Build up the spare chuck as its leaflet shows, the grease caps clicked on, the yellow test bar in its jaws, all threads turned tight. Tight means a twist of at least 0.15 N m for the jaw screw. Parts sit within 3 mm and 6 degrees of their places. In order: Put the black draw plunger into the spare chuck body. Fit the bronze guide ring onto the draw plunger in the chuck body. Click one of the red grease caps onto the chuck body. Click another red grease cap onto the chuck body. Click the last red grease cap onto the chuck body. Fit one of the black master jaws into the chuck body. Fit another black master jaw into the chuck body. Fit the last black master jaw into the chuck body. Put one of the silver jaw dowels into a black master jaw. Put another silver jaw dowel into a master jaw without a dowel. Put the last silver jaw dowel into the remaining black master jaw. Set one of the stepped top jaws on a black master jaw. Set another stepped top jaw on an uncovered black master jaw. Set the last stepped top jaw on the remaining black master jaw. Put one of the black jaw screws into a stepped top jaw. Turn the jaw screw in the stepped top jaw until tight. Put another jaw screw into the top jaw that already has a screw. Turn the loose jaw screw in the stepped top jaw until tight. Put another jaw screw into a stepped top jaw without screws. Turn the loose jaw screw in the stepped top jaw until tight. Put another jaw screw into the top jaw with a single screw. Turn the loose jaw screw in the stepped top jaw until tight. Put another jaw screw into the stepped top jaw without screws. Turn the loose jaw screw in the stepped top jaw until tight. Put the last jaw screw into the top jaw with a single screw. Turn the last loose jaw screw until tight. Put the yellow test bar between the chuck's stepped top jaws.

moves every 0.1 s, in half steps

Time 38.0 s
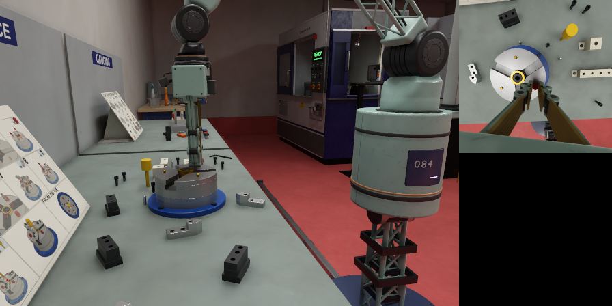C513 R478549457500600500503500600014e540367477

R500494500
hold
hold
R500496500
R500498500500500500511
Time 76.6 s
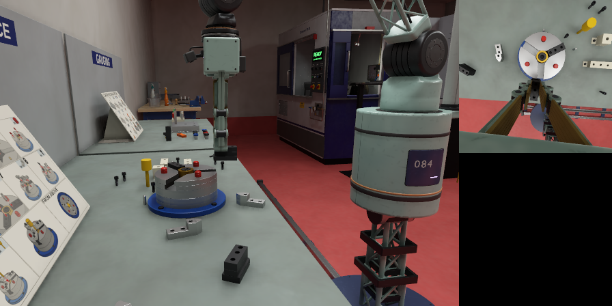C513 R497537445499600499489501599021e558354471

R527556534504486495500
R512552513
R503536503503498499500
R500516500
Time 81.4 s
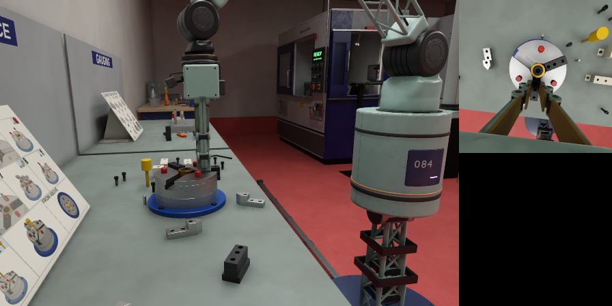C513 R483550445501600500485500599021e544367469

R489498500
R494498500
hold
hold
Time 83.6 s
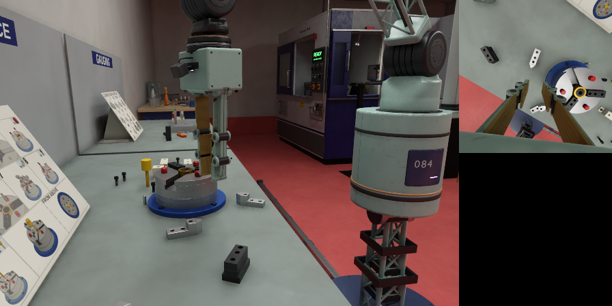C513 R493545410500600501440499580039e553367451

R529518395498460499500
R531522396496460499500
R530526398496460500500
R529528400496460500500
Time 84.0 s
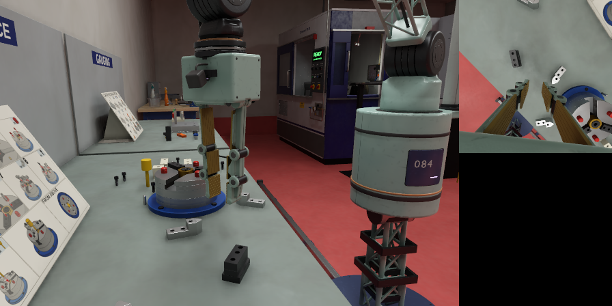C513 R499549388500600502420499559039e556373437

R529530400496460500500
R526532407496464499500
R525534422496470500500
R516532444496478500500
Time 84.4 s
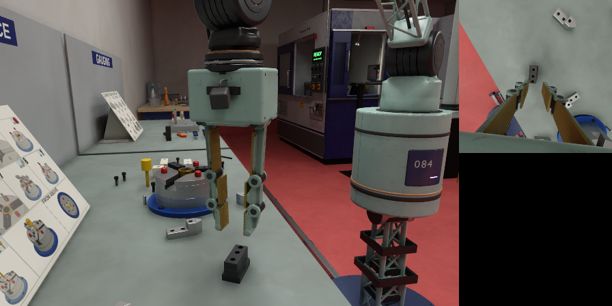C513 R504556370500600502407500538039e559381424

R508526469496488500500
R503512488
hold
hold
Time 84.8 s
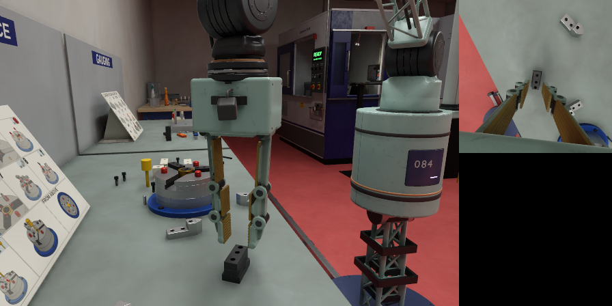C513 R505558368500600500406500535039e559384421

R499500502
hold
hold
hold
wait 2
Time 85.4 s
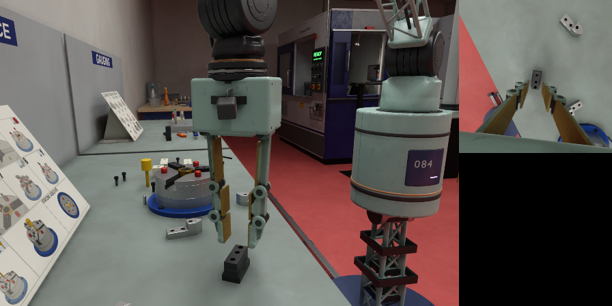C513 R505558368500600500406500535039e559383421

R500510500
R498520499
R498530499
R500528500
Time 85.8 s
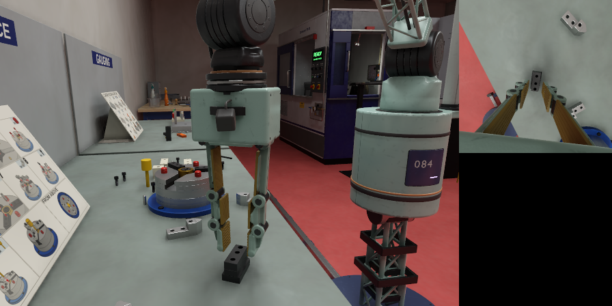C513 R505563368500600500406500535039e557386420

R502520501
R500510500
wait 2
R500500500500500500473
hold
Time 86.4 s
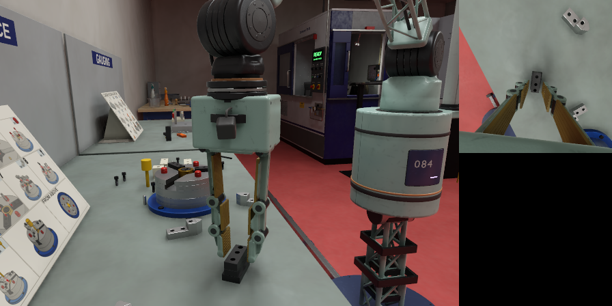C513 R505565368500600500406500535039e556388419

hold
hold
hold
hold
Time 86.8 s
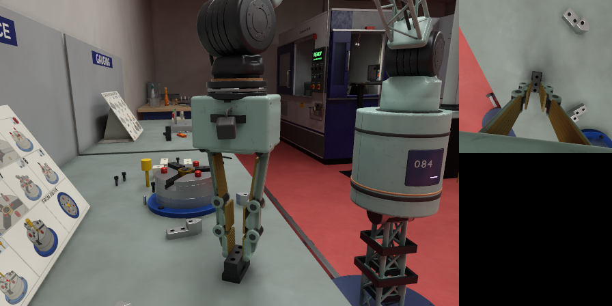C513 R505565368500600500406500535021e556388419

hold
hold
R499488502
R495474507
R482454523
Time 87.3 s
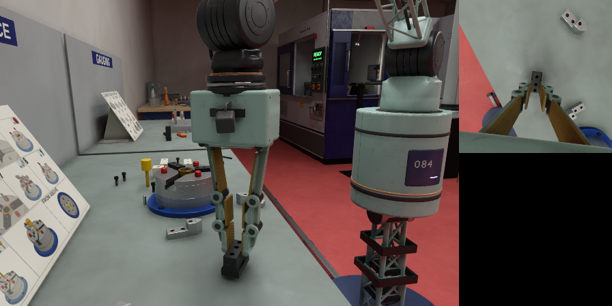C513 R504562369500600500406500535021e557386420

R464442542
R448440561
R439446573
R434452579
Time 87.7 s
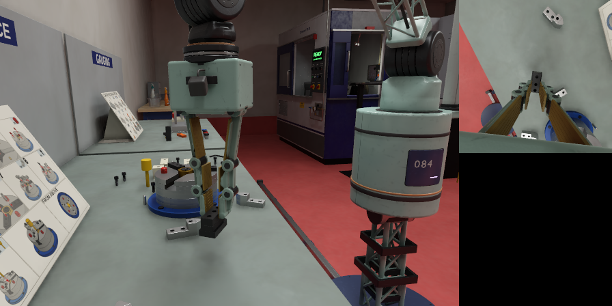C513 R493550382501600499406501535021e554379431

R435456582
R433462581
R433466583
R430472584
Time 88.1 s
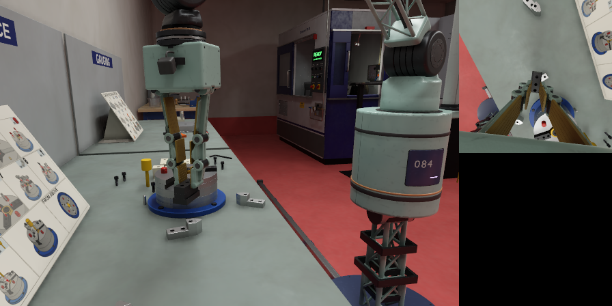C513 R479543399501600499406501535021e549375444

R432476585502502501500
R433484581
R437494576
R454510557
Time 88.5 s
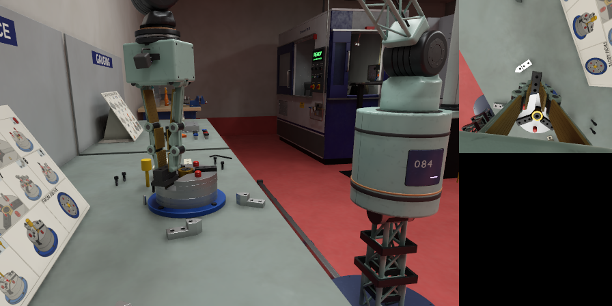C513 R466541415502600499407502536021e542375455

R469522535
R487528516
R496528505
R503518499
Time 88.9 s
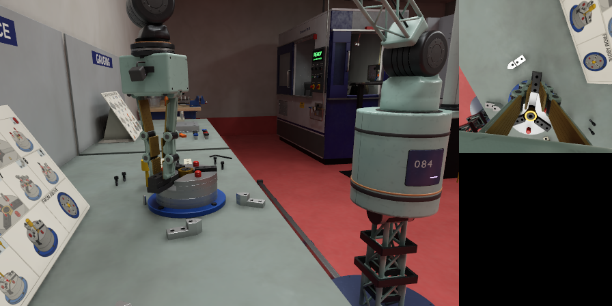C513 R463546419501600500407501536021e538379457

hold
hold
hold
R498498499
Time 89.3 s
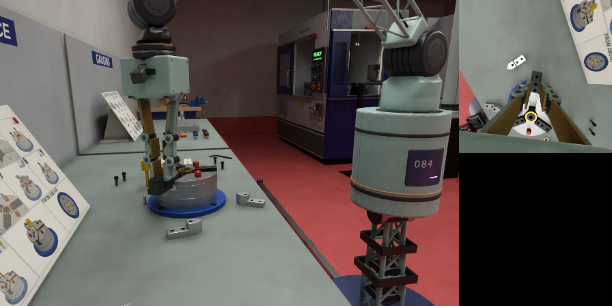C513 R463547418501600500407501536021e538379456

hold
hold
hold
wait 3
R504506506
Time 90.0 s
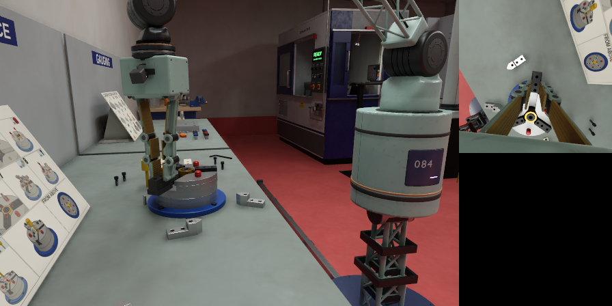C513 R463547418501600500407501536021e538379456

R506512513
R507512514499500502500
R504504510
R504500506
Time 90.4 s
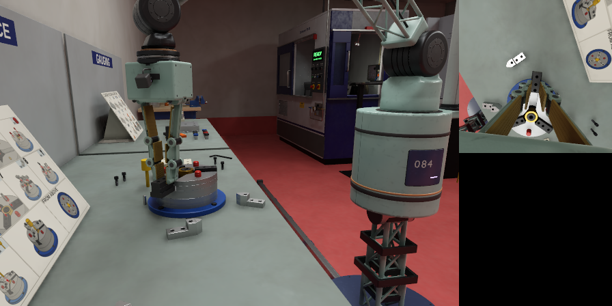C513 R464549421499600499407500536021e537379457

R500502504
hold
R500504504
hold
